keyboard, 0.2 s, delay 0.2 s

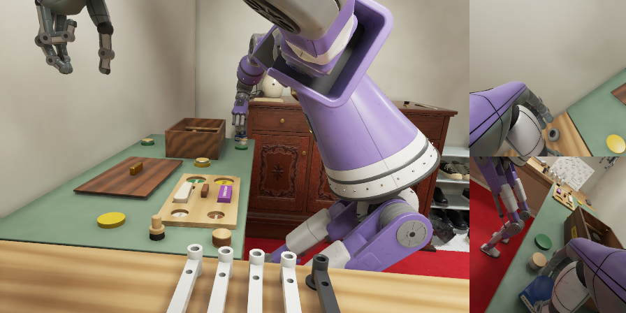R 39 263 1391, 0 100 1, -24 0 -97, 37, tips 15 20 124, 24 72 125, 6 72 125, -10 40 64. L -234 0 491, 0 100 0, 99 0 -10, 45, tips 15 -9 125, 21 -71 127, 4 -67 126, -10 -40 66. Base. Camera 1072, 1 27 96, 100 -4 0

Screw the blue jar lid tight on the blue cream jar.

R> f1 e11 x16 thumb 0 1 0 index 0 -1 0 middle 0 -2 0 ring 0 0 -2 L> x1
